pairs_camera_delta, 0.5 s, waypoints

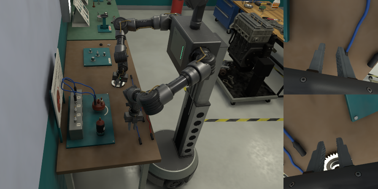R -181 -64 1824, -23 67 70, -97 -15 -18, 23. L -63 216 1537, -12 82 56, 96 -5 28, 23. Base. Camera 1251, 8 -75 -66

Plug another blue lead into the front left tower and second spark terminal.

R: position x=+84 y=+11 z=+51 rotation rx=+19.9 ry=-0.1 rz=-8.4 | L: position x=+56 y=+48 z=-15 rotation rx=-17.1 ry=+5.9 rz=-5.0 | base forward=+0 left=+0 turn_left=+0.0
